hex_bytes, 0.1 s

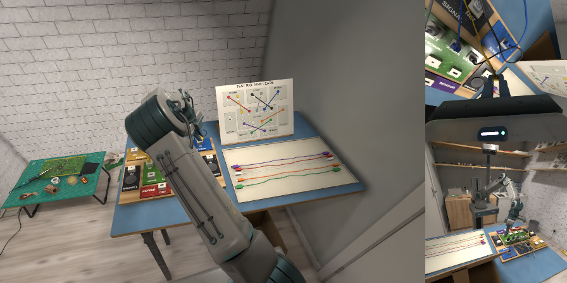R -57 600 681, 31 93 17, 43 -30 85, 11. Base. Head -16 43. Camera 1549, 0 68 73, 100 0 0

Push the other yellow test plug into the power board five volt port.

8A17A57A580C88B8ADFFF800800800800800
